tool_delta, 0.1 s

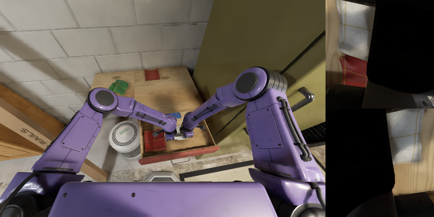R 160 727 285, 1 100 -5, -15 5 99, 3. L 48 727 269, 4 100 -4, 15 -5 -99, 3. Base. Head 0 54. Camera 1532, 1 81 58, 100 -1 0

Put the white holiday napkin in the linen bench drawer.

R500489524501500500497 L498511524499500500497 B500500500 E500499
